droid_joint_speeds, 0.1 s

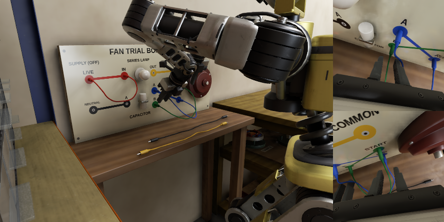R joints 125 48 -119 123 -99 80 -81, 439 -225 185, 40 -21 -89, -45 -89 0, 26. L joints 107 2 -115 99 -125 62 -81, 496 -84 128, 67 -17 -72, -25 -97 0, 26. Torso joints 347. Base. Camera -12 644 329, 54 -80 -28, -83 -55 -3

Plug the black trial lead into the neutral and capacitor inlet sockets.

[-0.03, -0.01, -0.10, 0.32, -0.15, 0.32, 0.95, 0.77, 0.07, 0.05, 0.06, 0.17, 0.17, 0.45, 0.45, 0.77, 0.000, 0.000, 0.000, 0.00]
